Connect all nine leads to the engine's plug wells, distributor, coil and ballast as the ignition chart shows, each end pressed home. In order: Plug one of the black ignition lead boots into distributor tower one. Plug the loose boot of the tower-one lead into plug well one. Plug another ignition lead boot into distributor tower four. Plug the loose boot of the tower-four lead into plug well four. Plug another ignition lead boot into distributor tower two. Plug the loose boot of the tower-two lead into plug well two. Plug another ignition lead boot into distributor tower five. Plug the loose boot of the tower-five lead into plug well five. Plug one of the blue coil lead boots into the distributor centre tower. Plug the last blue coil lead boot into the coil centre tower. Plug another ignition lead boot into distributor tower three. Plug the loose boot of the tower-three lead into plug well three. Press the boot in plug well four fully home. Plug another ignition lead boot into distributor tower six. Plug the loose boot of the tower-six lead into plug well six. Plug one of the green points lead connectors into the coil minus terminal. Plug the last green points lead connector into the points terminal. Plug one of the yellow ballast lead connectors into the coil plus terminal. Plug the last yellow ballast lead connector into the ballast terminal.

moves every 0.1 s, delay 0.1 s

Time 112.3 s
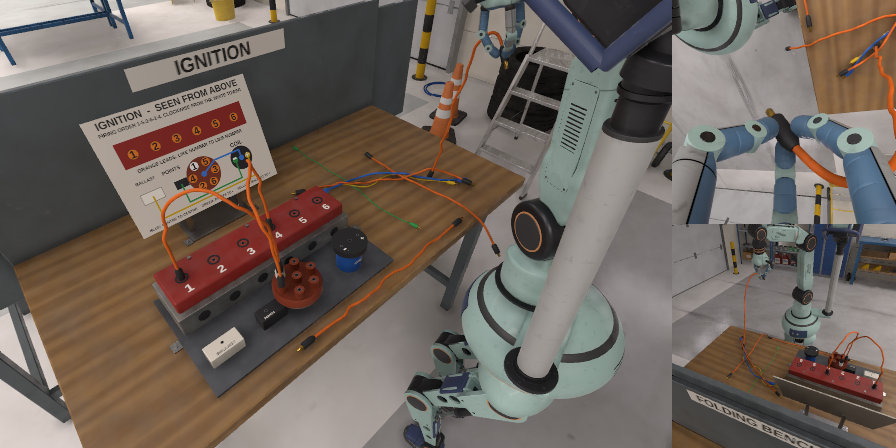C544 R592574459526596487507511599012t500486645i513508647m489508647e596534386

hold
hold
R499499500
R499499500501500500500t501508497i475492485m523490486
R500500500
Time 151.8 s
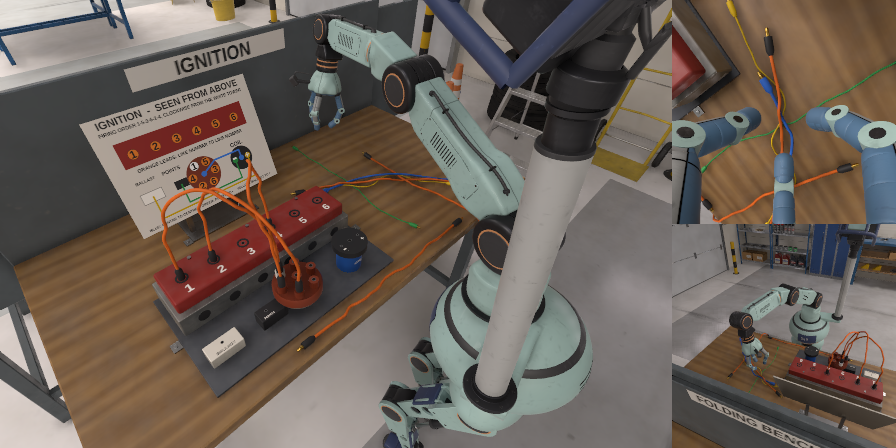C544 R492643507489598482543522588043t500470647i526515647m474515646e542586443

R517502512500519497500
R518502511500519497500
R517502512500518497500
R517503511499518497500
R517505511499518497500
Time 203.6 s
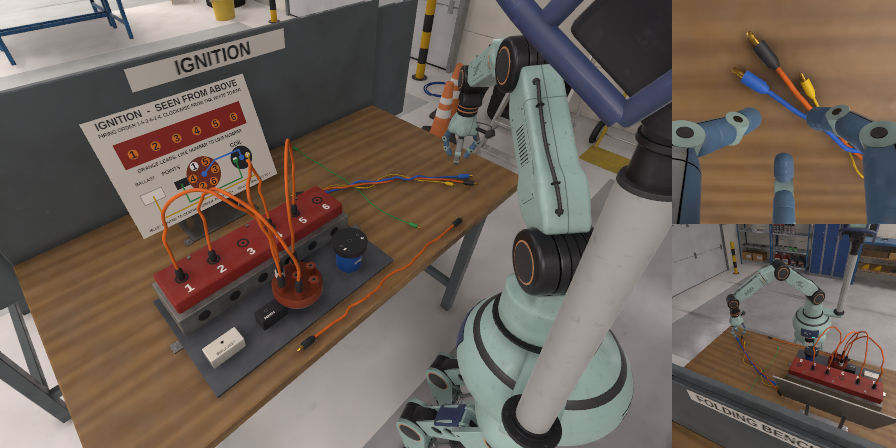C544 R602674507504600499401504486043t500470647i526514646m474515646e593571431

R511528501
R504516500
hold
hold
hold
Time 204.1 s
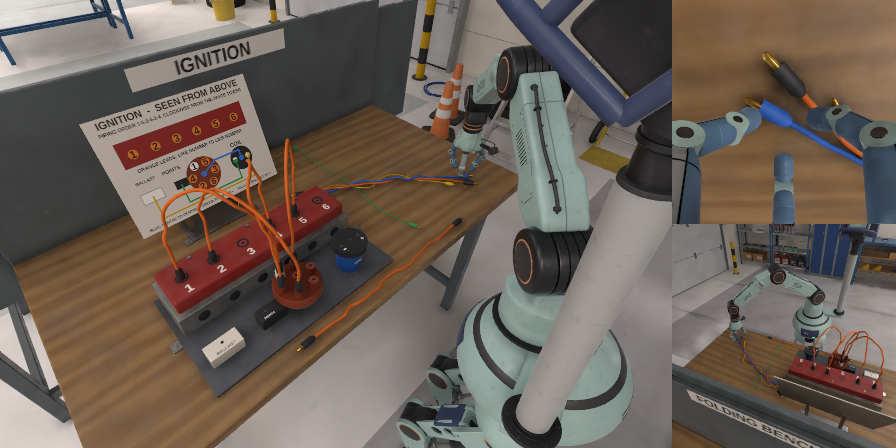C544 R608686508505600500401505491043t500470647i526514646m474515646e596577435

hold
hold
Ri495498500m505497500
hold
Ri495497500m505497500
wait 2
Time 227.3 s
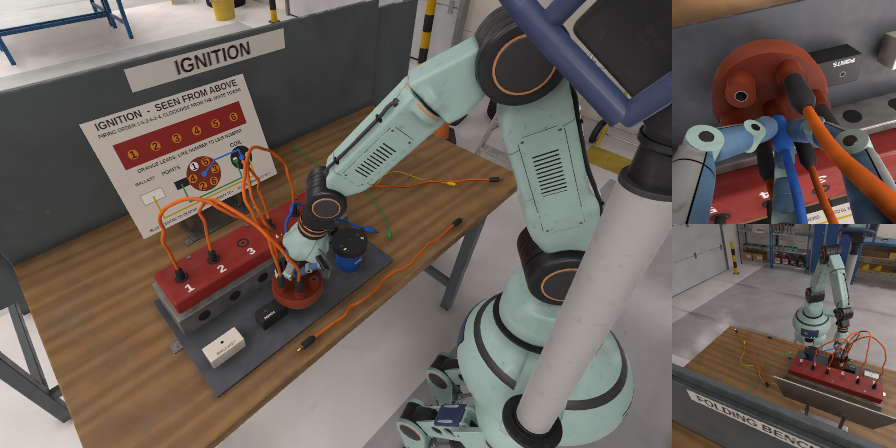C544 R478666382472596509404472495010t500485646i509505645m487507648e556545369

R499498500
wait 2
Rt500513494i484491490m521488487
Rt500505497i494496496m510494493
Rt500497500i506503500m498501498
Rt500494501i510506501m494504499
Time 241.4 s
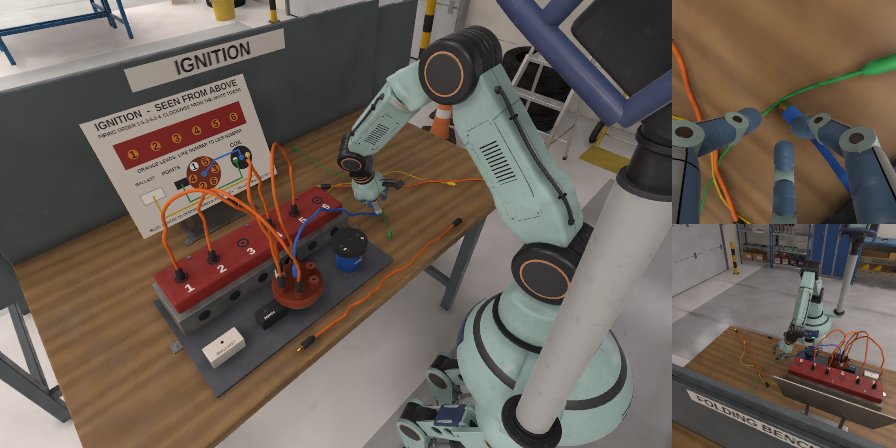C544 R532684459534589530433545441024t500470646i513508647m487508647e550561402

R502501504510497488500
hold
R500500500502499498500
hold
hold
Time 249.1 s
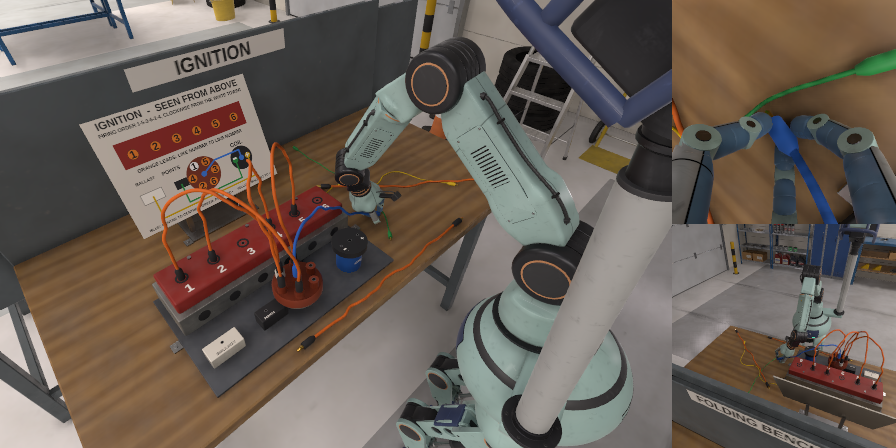C544 R531692457534589531434546441017t500481647i513508647m487508647e545566403

Rt500509496i497496498m503496499
Ri496496498m505496498
hold
hold
hold
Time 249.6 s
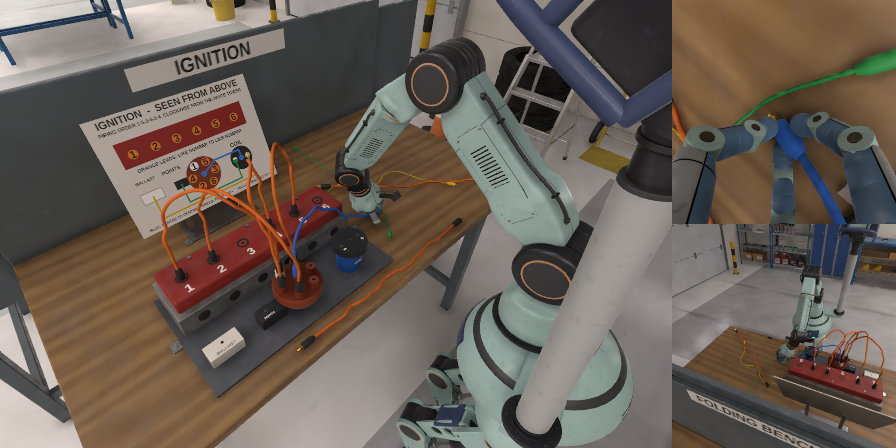C544 R531692457534589531434546441014t500485646i514507647m486507648e545566403

Rt500497499i496500499m502500499
Ri494501498m503501498
Rt500497500i493501498
Rt500495500i492501497m505501498
Rt500496501i493499497m507500497
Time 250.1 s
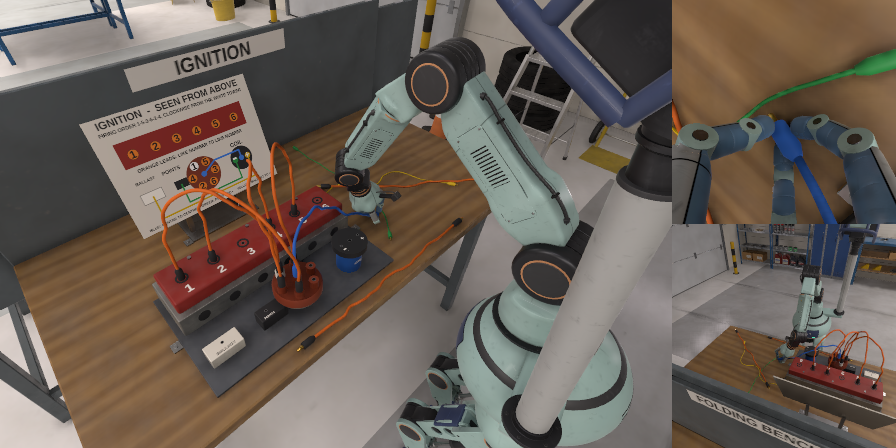C544 R531692457534589531434546441016t500481645i510509646m487509647e545566403

Rt500497501i497498498m507498497
hold
hold
hold
hold
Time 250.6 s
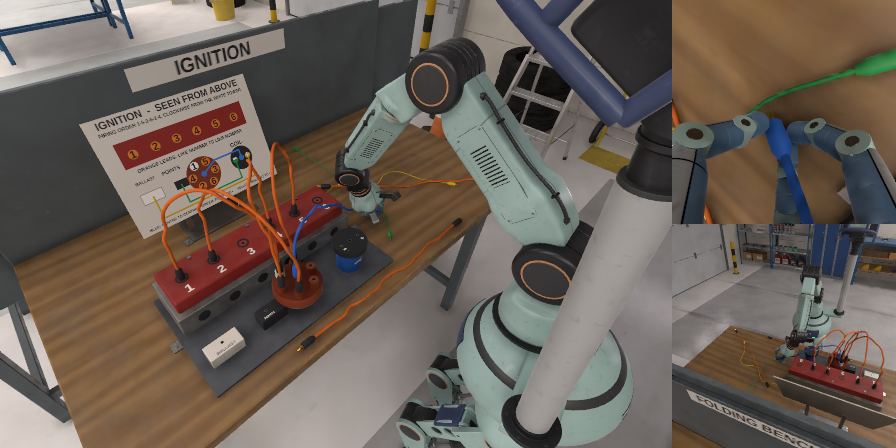C544 R531692457534589530433546441014t500477646i508507645m492509646e545566403

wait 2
R500499499506503501500
R500498498513506502500
R500498497515507503500
R500498497515508503500
R500497498516508503500
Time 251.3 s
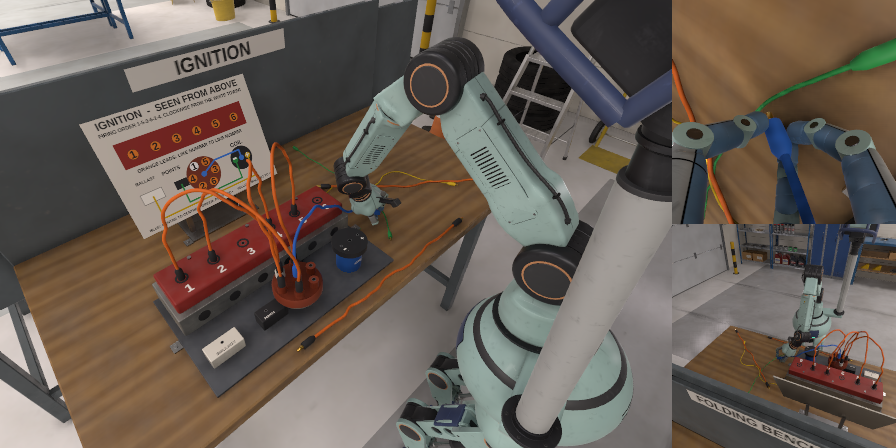C544 R531691457534584543427553456014t500477646i508507645m492509645e543565400

R499498498515507502500
R499499498509504501500
hold
hold
hold
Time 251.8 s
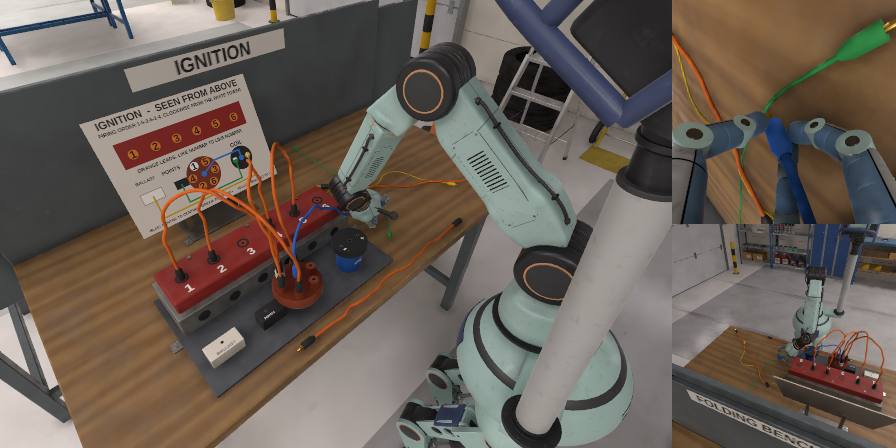C544 R530690457536576554423557471014t500477646i508507645m492509645e541566398

hold
hold
hold
hold
hold
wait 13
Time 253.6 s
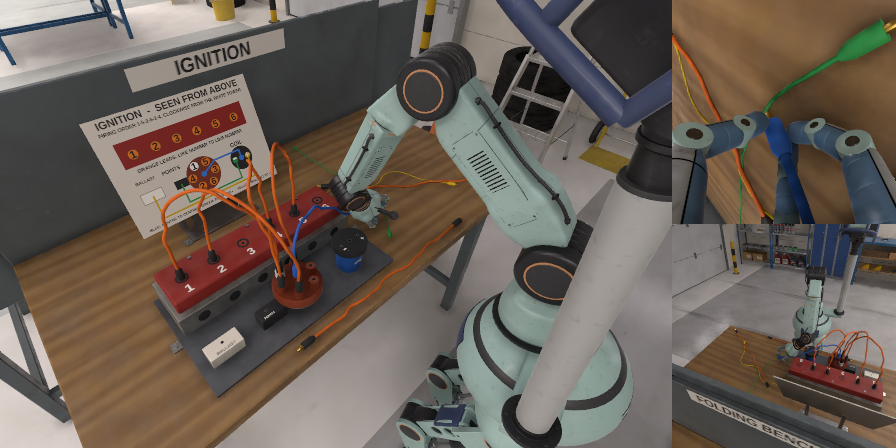C544 R530690457536576554423557471014t500477646i508507645m492509645e541566398

hold
hold
hold
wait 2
Rt500496499i503501500m497501500
Rt500497499
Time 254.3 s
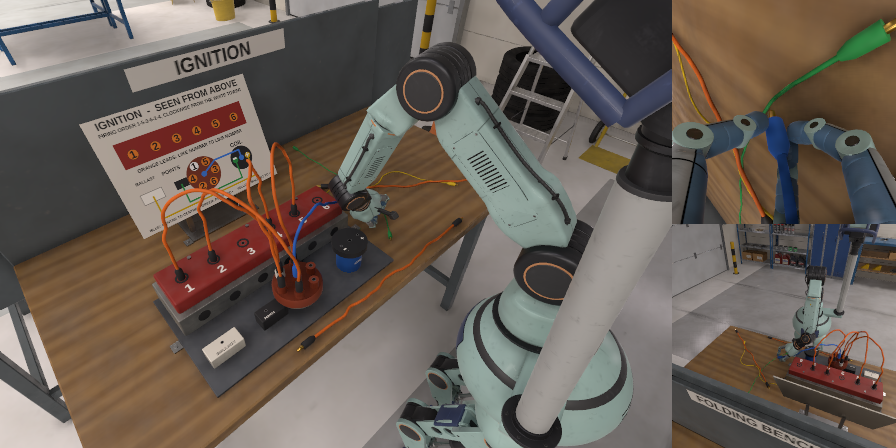C544 R530690457536576554423557471014t500477646i508507645m492508645e541566398

Rt500497499
Rt500496501i502502500m498502500
Rt500497501i501501500m499501500
hold
hold
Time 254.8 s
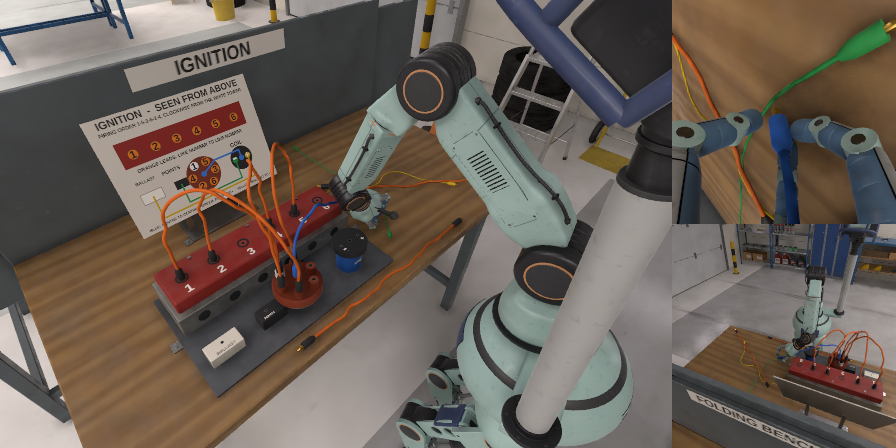C544 R530690457536576554423557471022t500471646i511509645m489510645e541566398

hold
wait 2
R498497498503503503500
R496496497506505505500
R497497497505503504500
hold
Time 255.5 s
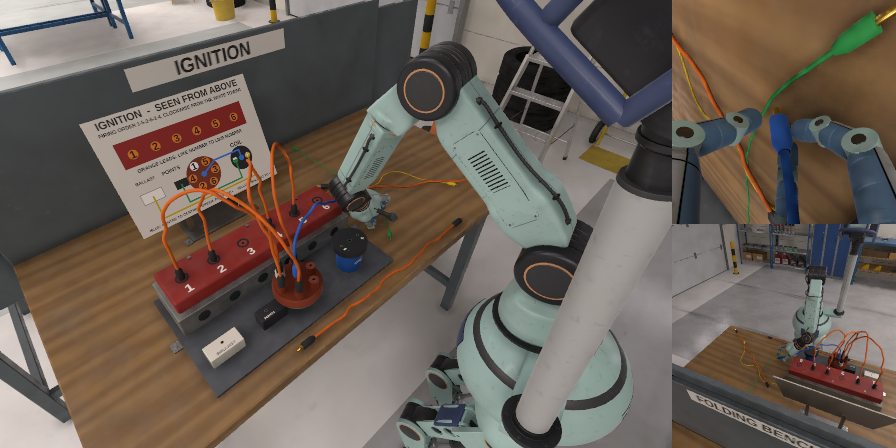C544 R529689456535575556420555477023t500471646i511509645m489510645e541565397

hold
hold
Rt500503501i499497500m500496500
hold
Rt500503501
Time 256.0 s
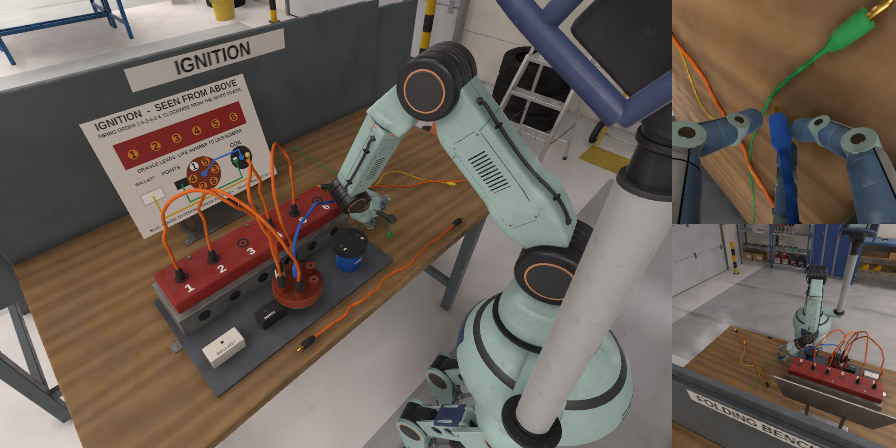C544 R529689456534575557419554478020t500473647i511507645m488508645e541565397

Rt500504501i500499501m500499501
Rt500505500
Rt500506499i501500501
Rt500506499
hold
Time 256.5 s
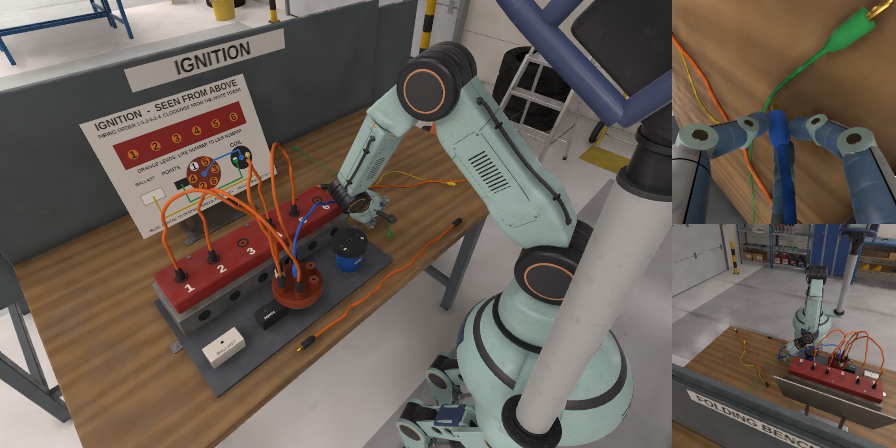C544 R529689456534575557419554478015t500480647i512507646m488507647e541565397

Rt500506499i500500501
Rt500507498i500500501
Rt500507497m501498500
Ri499498499m502496499
Ri497497499m503495499
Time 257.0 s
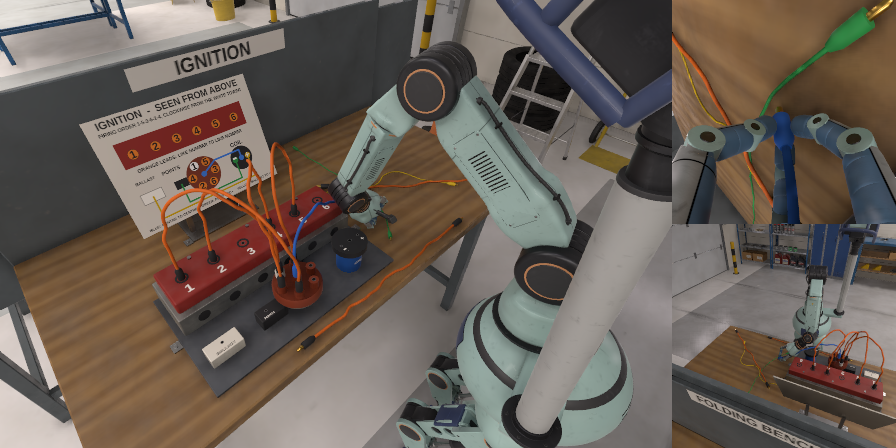C544 R529689456534575557419554478014t500485646i513508648m487508648e541565397

Rt500501499i497497498m504494498
R500499500t500501500i495497498m505497498
R500492500t500507497i488494494m512494494
R500483500t500514493i482490489m518491488
R499471499499500501500t500516492i481489488m520489487
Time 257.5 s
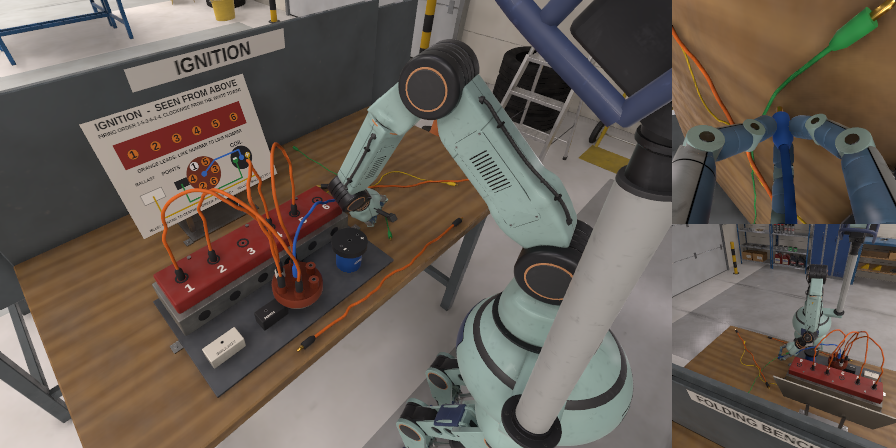C544 R529686456534575557419554478012t500485646i511506647m488507647e541564396

R499462496498500502500
R496457489495500505500t500514493
R493455482492500508500i481489488
R490455476489500511500
R488458471488499512500
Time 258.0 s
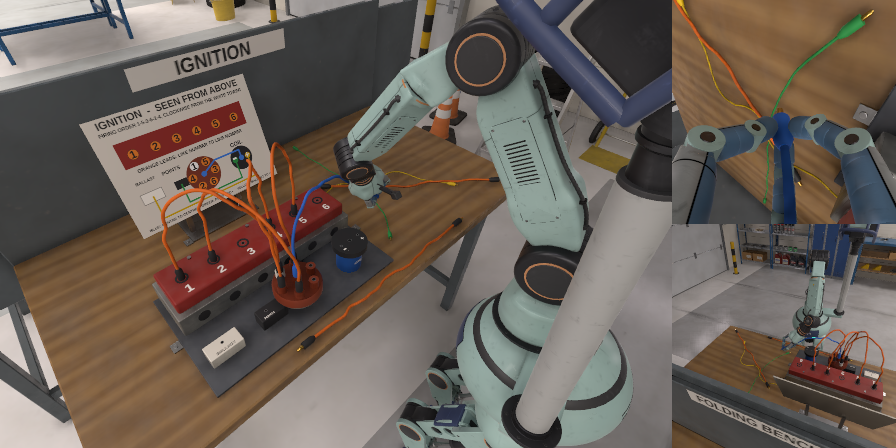C544 R526662448524584548413541472011t500485646i511506647m489507647e559546384

R488462467488498512500
R487464464487499513500
R487468464487499513500
R487472465487498513500
R488480466487498513500i482489488m518488488
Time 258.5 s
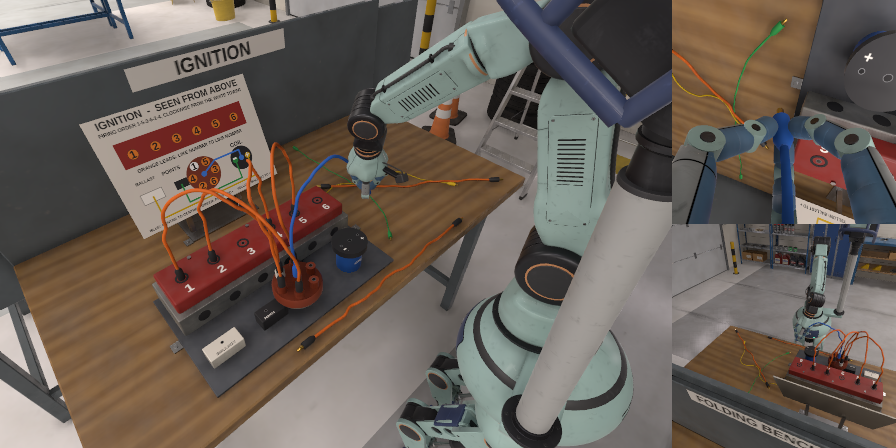C544 R519644428501596528408512463011t500485646i511506647m489507647e578537370

R489489468486498513500
R489500471486499514500
R489510475487500513500
R490526482490500510500
R491538490494500507500
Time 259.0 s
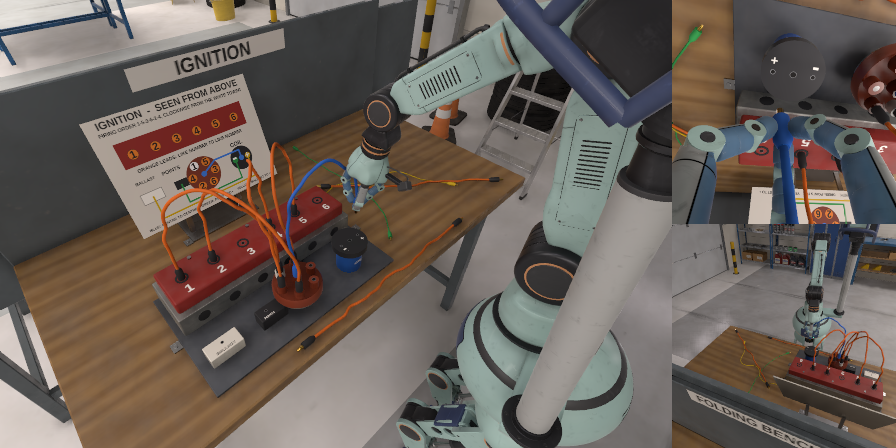C544 R512647413478597506409482462011t500485646i511506647m488506647e583535367

R493538496497500504500
R497530499
R500517500
hold
hold
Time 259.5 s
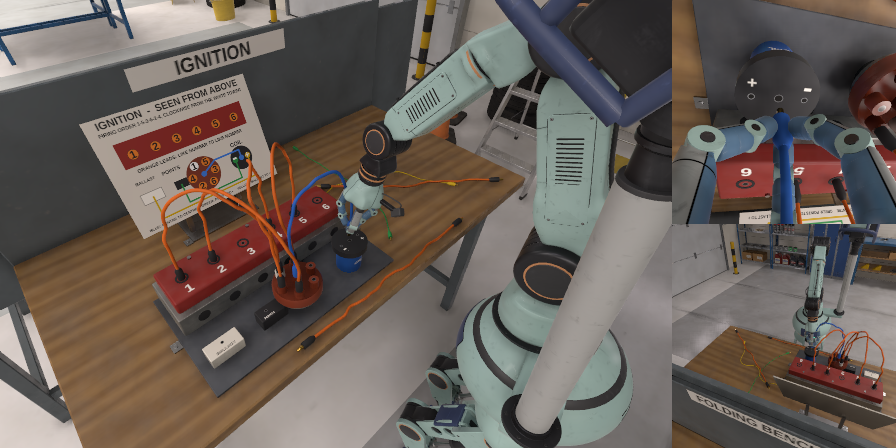C544 R510659412475597504410478462011t500485646i511506647m488506647e575538373

hold
hold
Rt500515492i483489489m517488488
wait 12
Ri484488489m517488489
hold
hold
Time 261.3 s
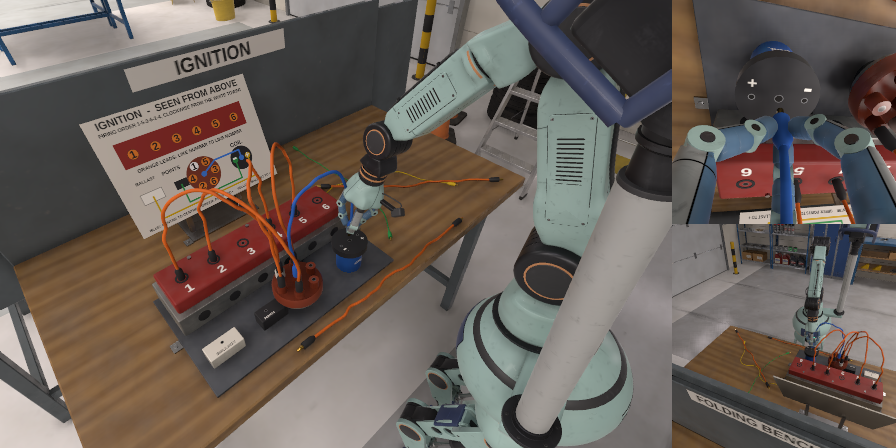C544 R510659412475597504410478462011t500485646i511506647m488506647e575538373

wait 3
R499505499500500496500
R498509498500500493500
R498508498500500495500
R499505499
R500504500
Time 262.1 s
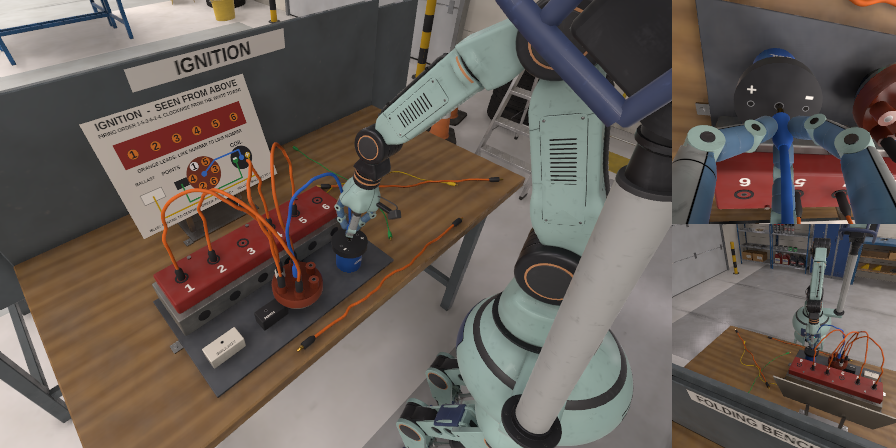C544 R510662411481598504409484462011t500485646i511506647m488506647e572539374

R500505500
R500506500
R500507500
R500508500
R500509499
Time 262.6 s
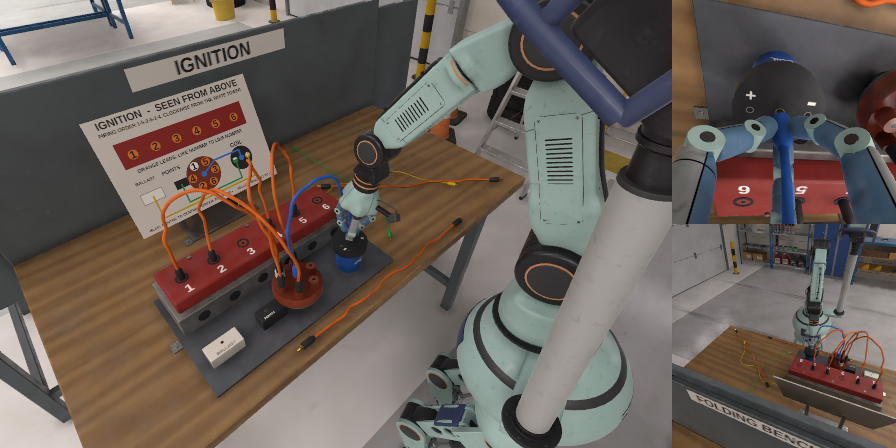C544 R510665411481598504409484462011t500485646i511506647m488506647e570540376

R500509500
R500510500t500516491i485488490m516487489
R500512499
R500512499
R500510499t500513494i481489488m520489488
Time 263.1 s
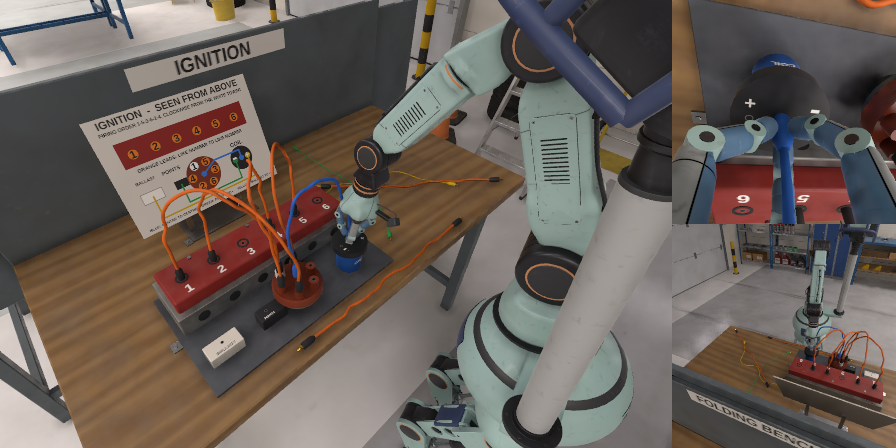C544 R510668411481598504409484462010t500486645i511506646m488506647e568541377

hold
hold
R499506500
R499503500
R499500500
R499498500
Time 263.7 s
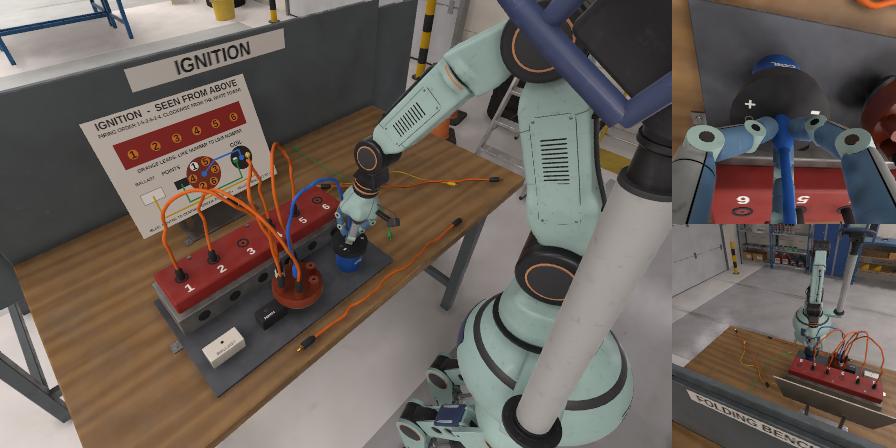C544 R510668411481598504409484462011t500485645i510506646m488506647e569541377

hold
R500499500
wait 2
Rt500507497i490495495m510495495
Rt500501500i499500500m501500500
Rt500498500i502501500m498501500
Rt500496499i503502499m497502499
Rt500493500i507504499m493504499
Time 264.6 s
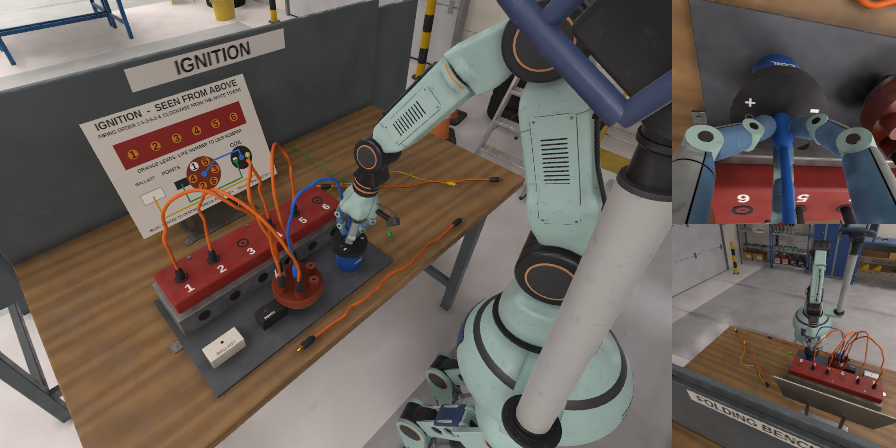C544 R510667411481598504409484462016t500482646i513507647m486508647e569541377

Rt500493500m494504499
Rt500498501m496503500
Rm499501500
R501497500
R503493500
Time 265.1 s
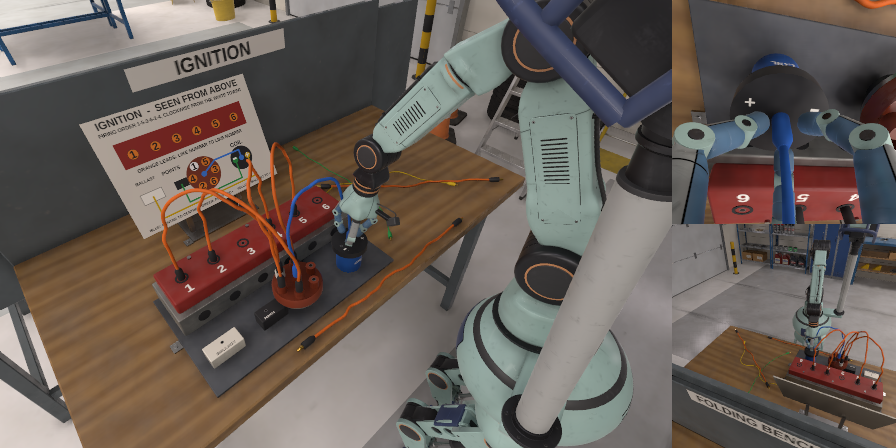C544 R510667411481598504409484462028t500478647i519511646m480511647e569540376

R507487500
R509480501
R510476502
R511475502
R509481501
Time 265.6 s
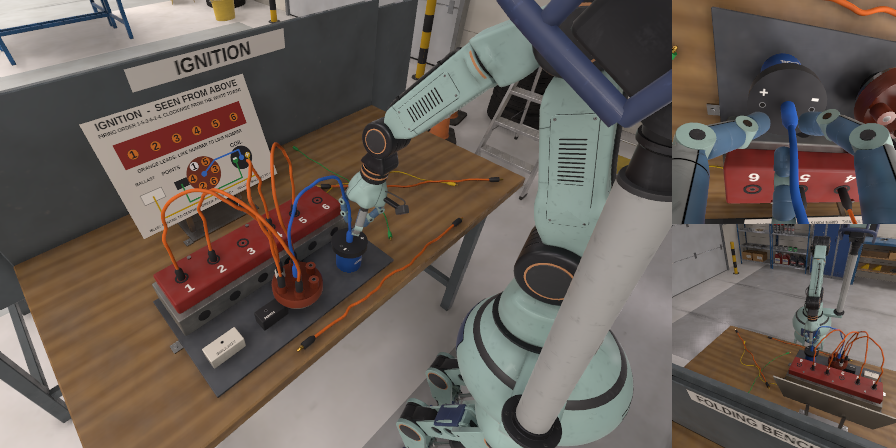C544 R514657412481598504409484462028t500478647i519511646m480511647e576538372

hold
R500499500
hold
hold
R508486503500501499500t500492500i506504500m494504500
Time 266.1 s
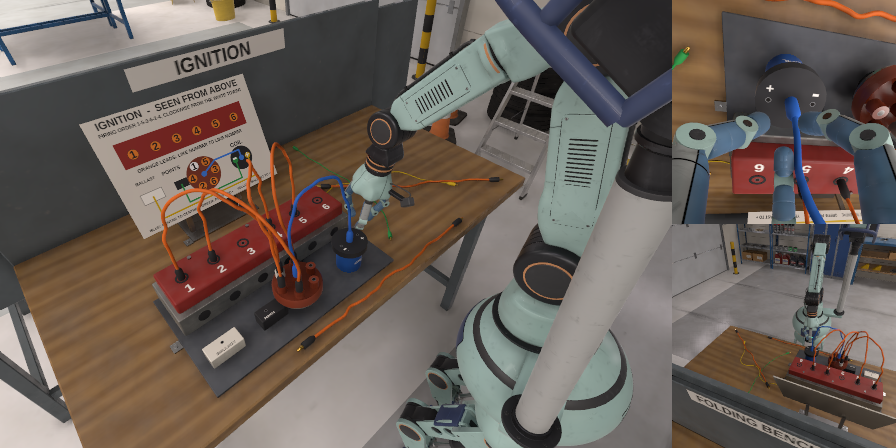C544 R516654412481598504409484462028t500478647i519511646m480511647e580536370

R516474507
R528471515499503499500
R537476523499505497500
R540484530499506496500
R541491533499506496500
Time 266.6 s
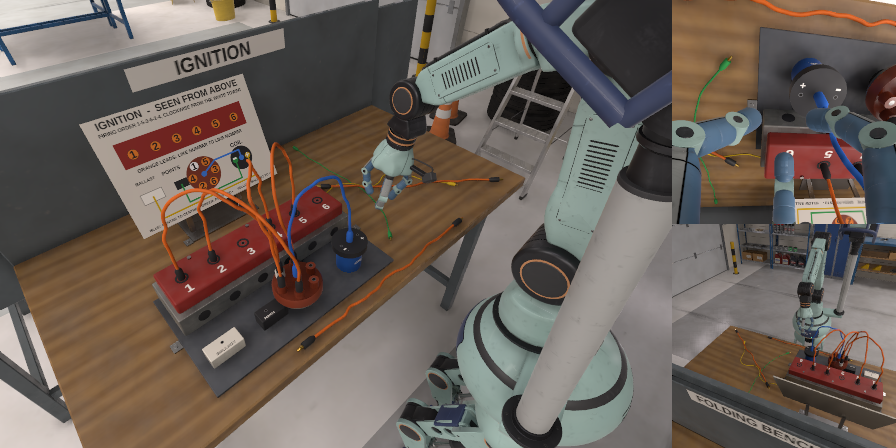C544 R532641422484599504406486469042t500470647i525515646m475515647e589534363

R541499535500506495500
R540504536500505494500
R539508537500505494500
R539511537500505495500
R539513537500504495500
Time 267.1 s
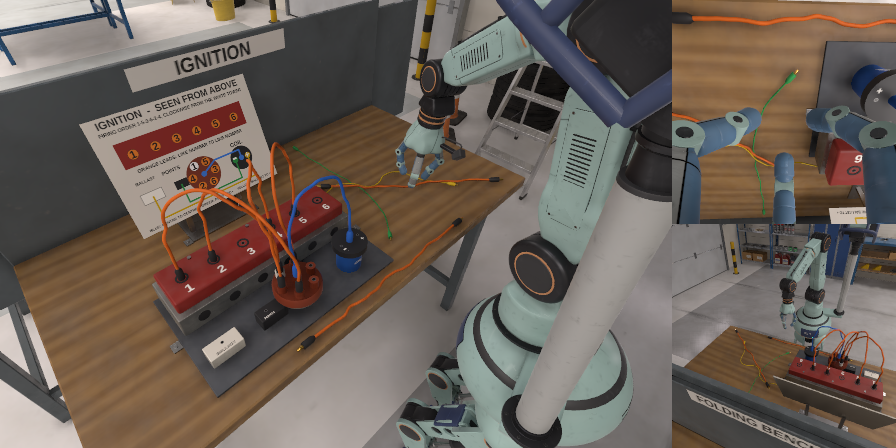C544 R551642439492600503403493477043t500470647i525515646m475515647e586535367

R541514536500504495500
R541513536500504495500
R541513535500504496500
R541513535500504497500
R541513535500504497500
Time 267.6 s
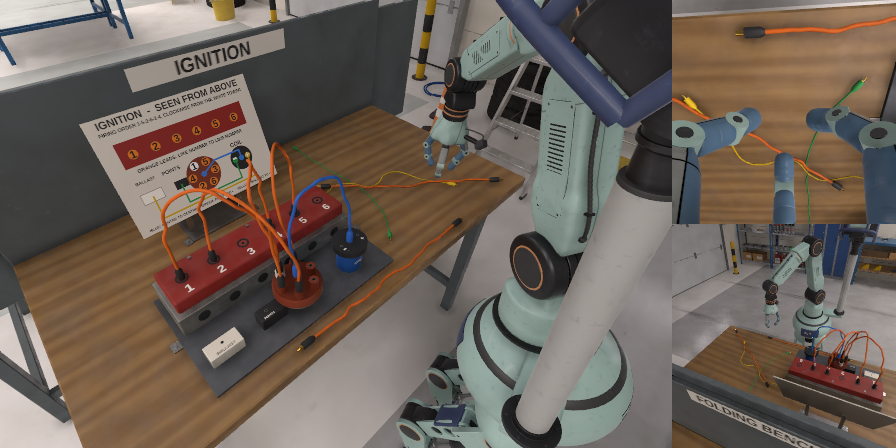C544 R573649458499600502401499485043t500470647i525515646m475515647e584539383

R541513536500504497500
R541513536500504497500
R541514535500504498500
R540515535500503498500
R540517535
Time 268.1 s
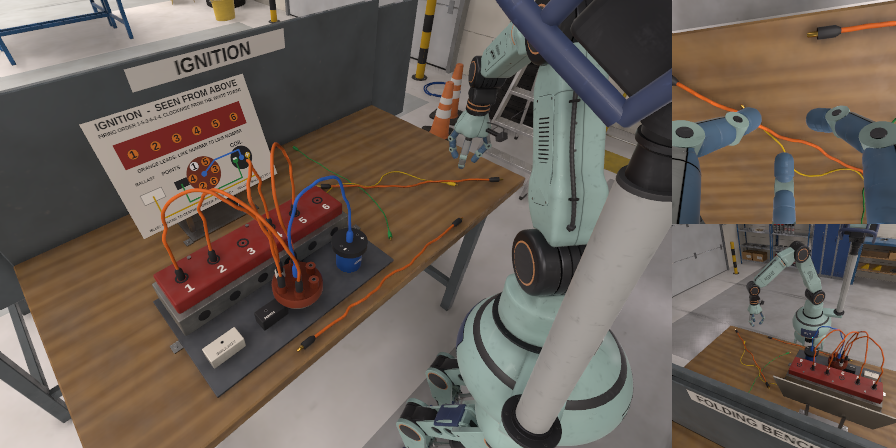C544 R598656479502600500400502492043t500470647i525515646m475515647e590548405

R540519534501502499500
R540520533501502499500
R540523532
R539526529500500498500
R539529526
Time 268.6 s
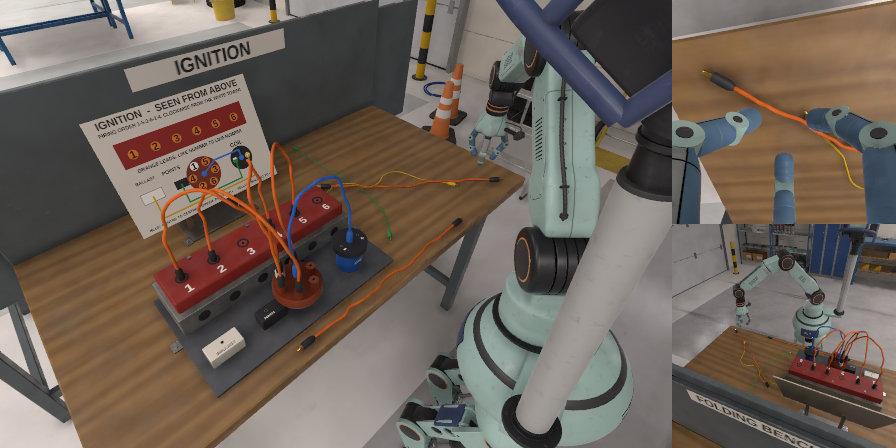C544 R617666495503600500400503494043t500470647i525515646m475515647e598558420

R535534521
R530538515501501499500
R520536509
R511529504
R504517500
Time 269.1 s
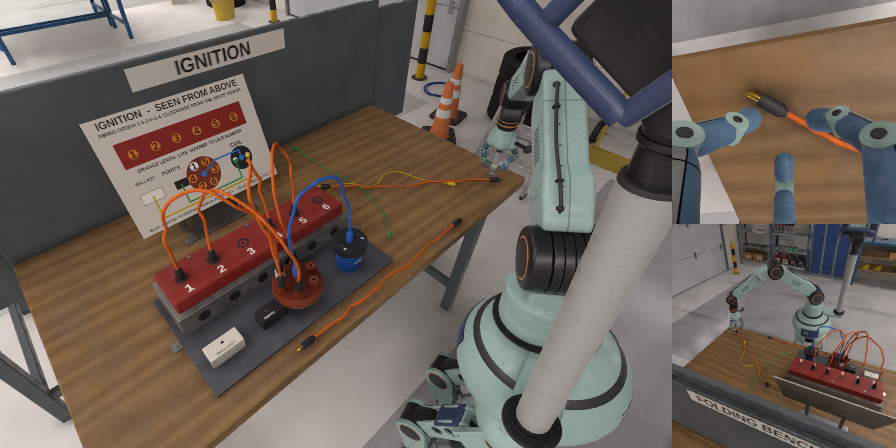C544 R632683503504600500400504495043t500470647i525515646m475515647e608574433

R501506500
hold
hold
R503507501
R506513501
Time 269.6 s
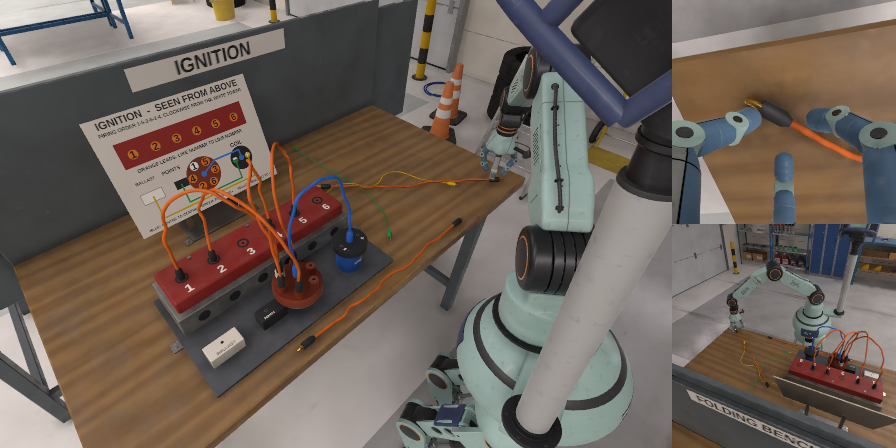C544 R633686504505600500400505495043t500470647i525515646m475515647e609576434

R506513501
R504509501
R503507500
R503506500
R502504500
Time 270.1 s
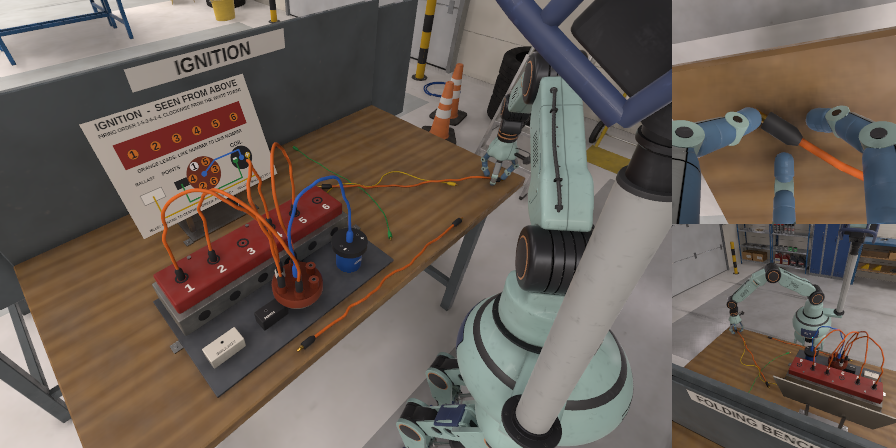C544 R636692504505600500400505495043t500470646i525515646m475515647e610580436

hold
hold
hold
hold
hold
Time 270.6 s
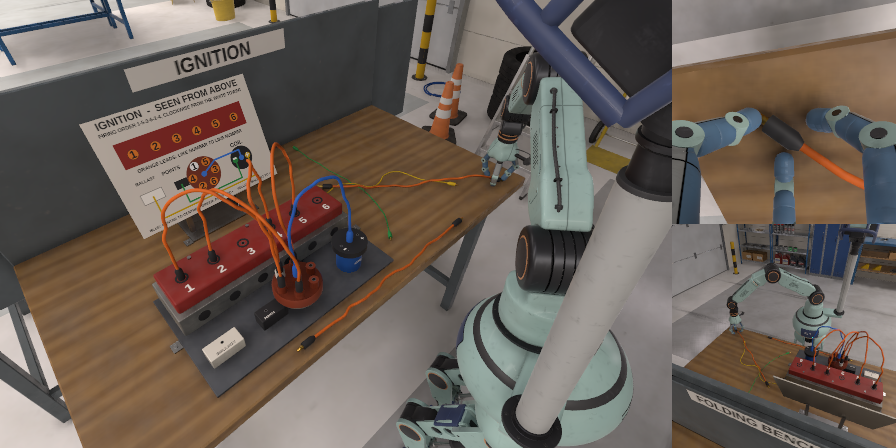C544 R636692504505600500400505495042t500470646i525515646m475515647e611580436

hold
Ri497498501m503498501
hold
Ri497498501m503498501
Ri497498501m504498501
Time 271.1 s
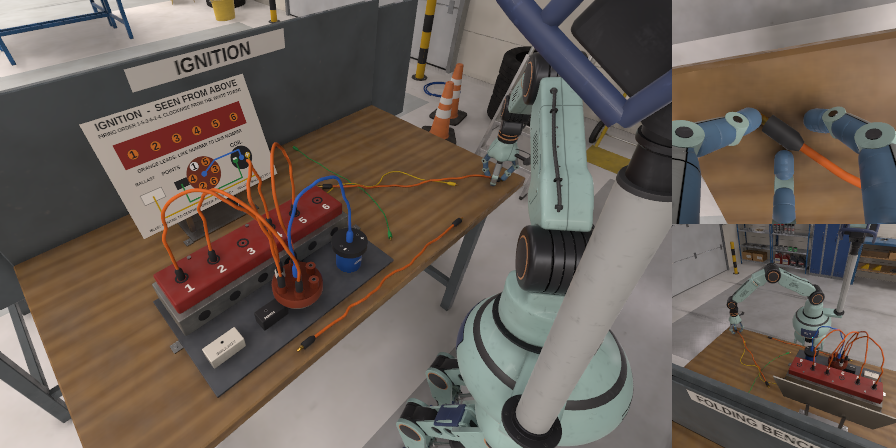C544 R636692504505600500400505495039t500470646i523513647m477513648e611580436

Ri496498501m504497500
Ri496497500m505497499
R500501500i495497499m506497499
Ri494496499m506497499
Ri495497499
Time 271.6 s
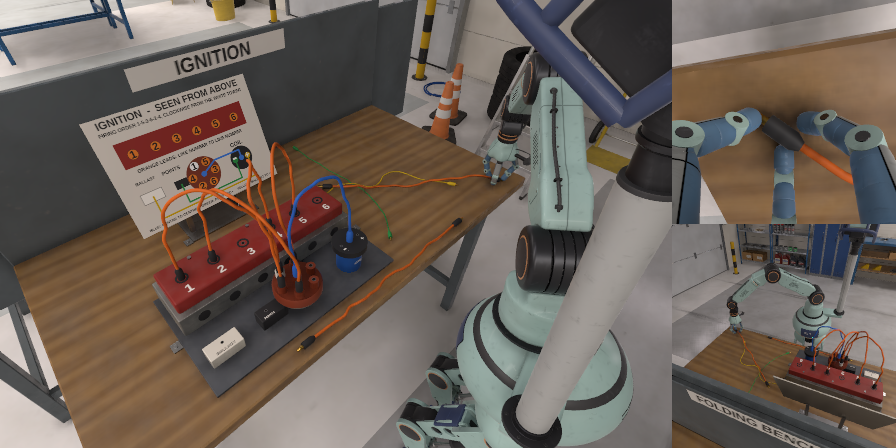C544 R636692504505600500400505495030t500470646i517510648m483510647e611580436

hold
Ri497498499
Ri496498498m503498499
R500501500500500499500i495497498m504497498
R499501500500500493500i494497498
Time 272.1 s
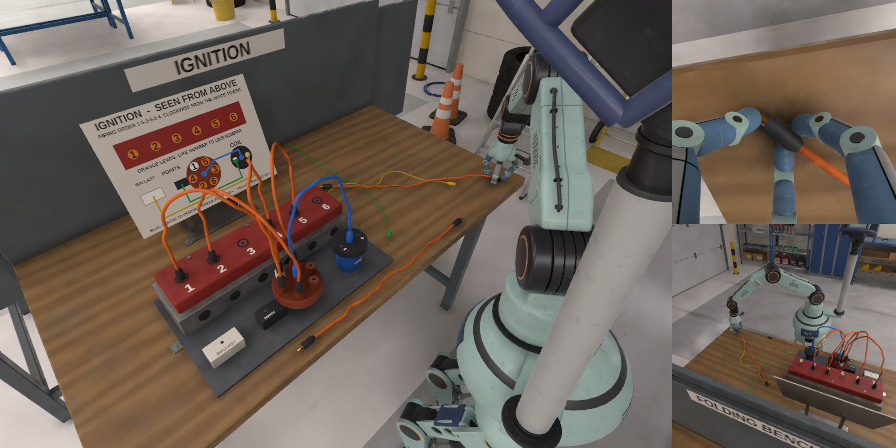C544 R636693504505600500400505495025t500470646i514508647m486508647e611580436

R497501500500500487500m505497498
R496500500501500484500i495498498m505498498
R496499500501500483500i496500498m506500498
R496500500501500482500i497501499m506502498
R496500500501500482500
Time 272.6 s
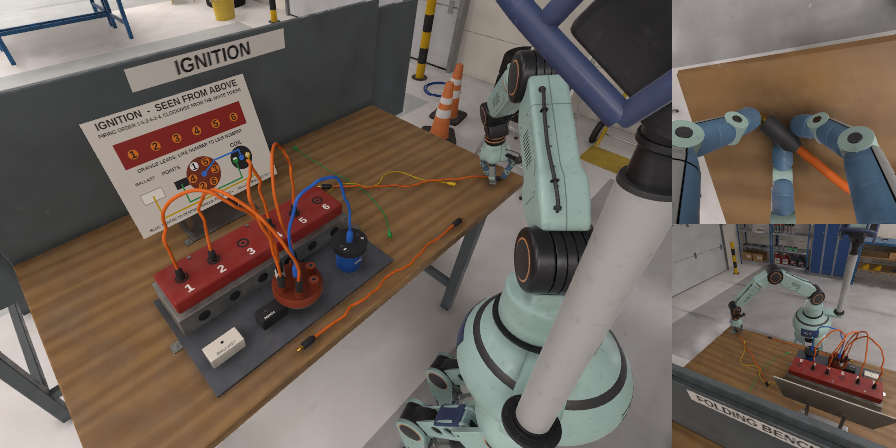C544 R636693504534594502406534495024t500470647i514507647m486507647e601579437

R496500500501500483500
R497501500501500483500i497500499m499500500
R497501500501500483500
R497501500501500482500i498500499m500499500
R497501500501500482500
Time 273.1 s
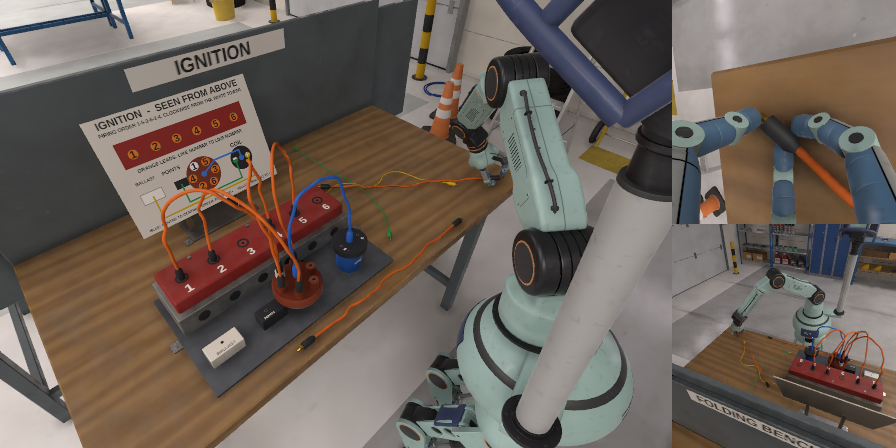C544 R635692504560580503420560496025t500470647i513508647m485508647e593582438

R497501500500500482500m503499499
R497500500500500483500m505499498
R498501499501500483500
R498501499501500482500
R498501500501499483500
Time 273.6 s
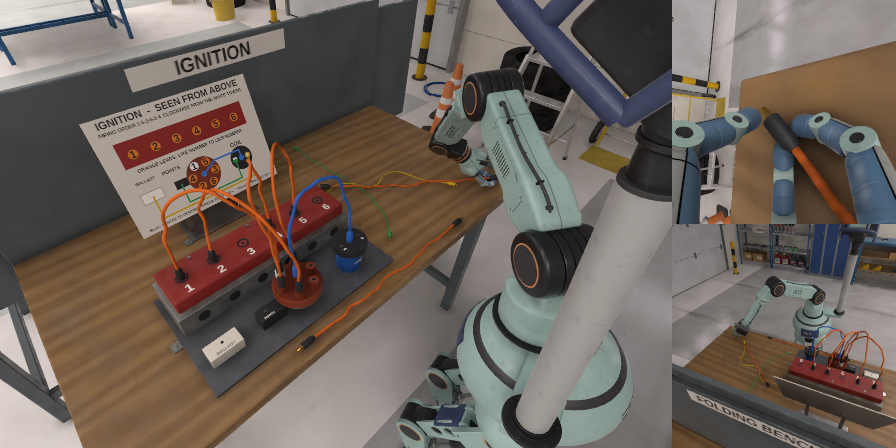C544 R634692504582556504444583497024t500470647i514508647m487507646e584592442

R499501500501499490500
hold
hold
R500500500
Rt500503502i497498500m502500501
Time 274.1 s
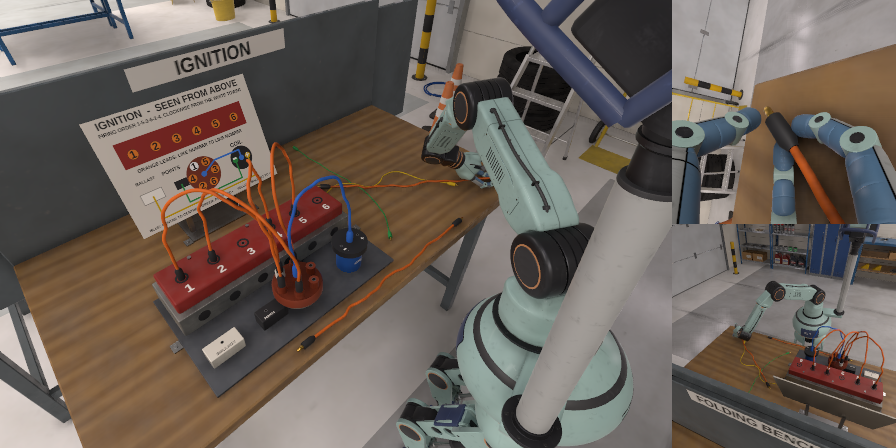C544 R634691504589546505454589498024t500470647i514508647m487507646e581598444

Rt500503501i497499500m503499500
Rt500503501i497499500
Rt500505500i496499499m504499499
Rt500505500i494498498m505499499
Rt500506499i494498497m506499498
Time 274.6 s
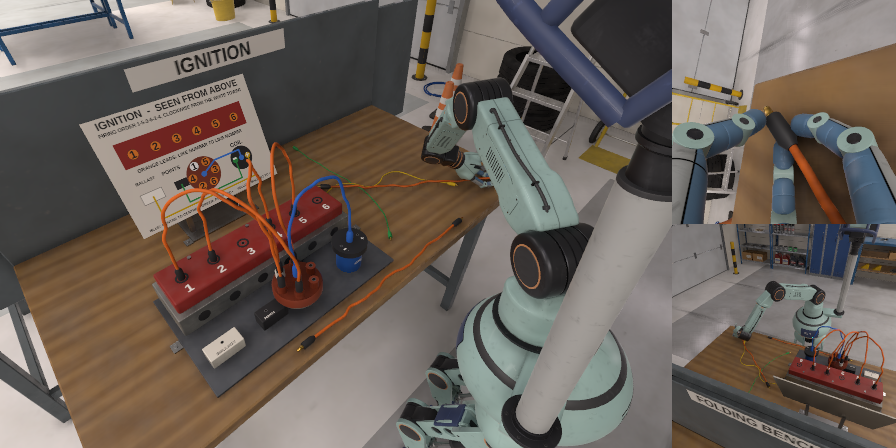C544 R634691504589546505454589497019t500476648i513507648m487507648e581598443

Rt500506499m505500498
hold
hold
hold
hold
R500491500t500507497i492496496m509495495
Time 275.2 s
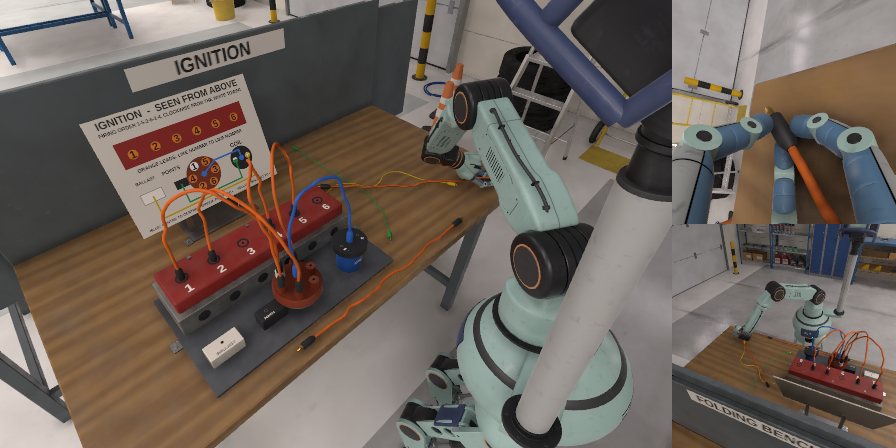C544 R634691504589546505454589497016t500481647i513507647m487508648e581598444

R500481501t500513495i485492492m516491491
R500469504501501500500t500516492i479488487m521488486
R500460507502502500500
R500453510504502501500i479489486
R501449513505503502500
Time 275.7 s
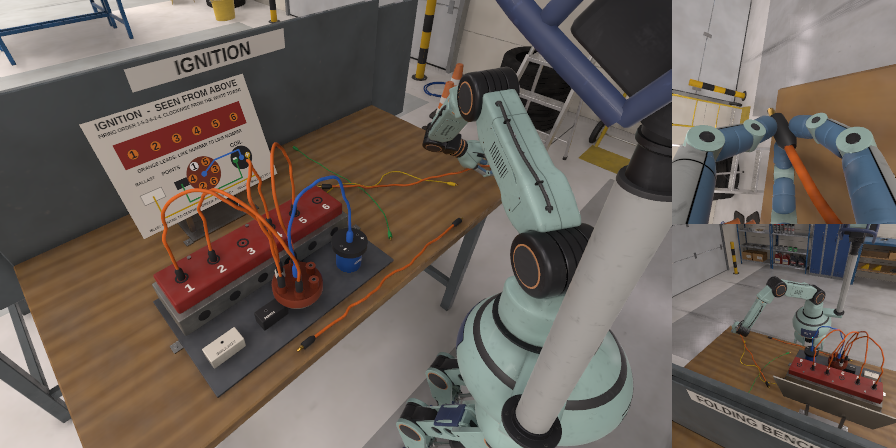C544 R634676506589546505454589500012t500485646i512506647m489507647e582587439

R501447514505503502500
R501447513506503502500i480490487
R501446512506503502500
R501445511506503502500
R501445509506503503500i479490487m521490487
